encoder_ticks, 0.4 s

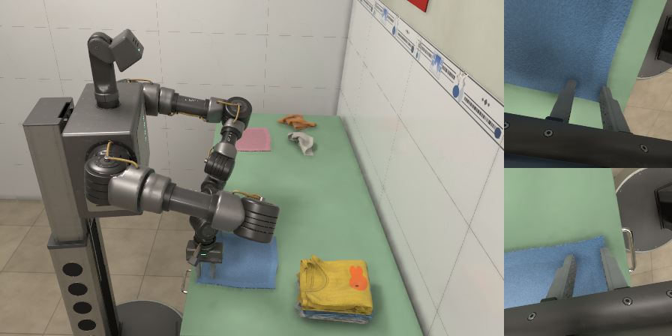R joints 81 20 -121 133 -69 -29 123, 306 -175 802, -1 0 -100, -98 21 1, 34. L joints 83 -2 -115 112 -69 -16 -80, 348 26 803, 0 0 -100, -98 21 0, 33. Torso joints 750. Base. Camera 283 -1192 1838, 13 84 -53, 99 -14 3
2974,2273,672,3565,1260,1722,3442,34,2987,2031,739,3323,1259,1863,1142,33,750,0,0,2048

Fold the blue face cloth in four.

2953,2278,668,3543,1269,1708,3413,34,2975,2027,720,3301,1277,1856,1123,33,752,0,0,2048
